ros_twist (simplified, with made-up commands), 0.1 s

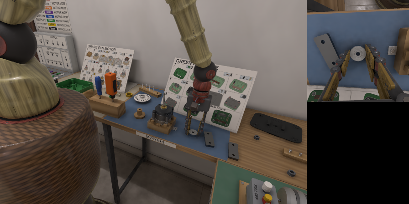R 365 -481 26, 0 0 -100, 11 99 0, 37. Base. Camera -242 -489 484, 83 28 -48, 33 -94 3

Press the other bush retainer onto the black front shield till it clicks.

twist: {linear: {x: 0.000, y: 0.000, z: 0.000}, angular: {x: 0.00, y: 0.00, z: 0.00}}
gripper: {position: 0.028}
cmd_vel: {linear: {x: 0.000, y: 0.000}, angular: {z: 0.00}}
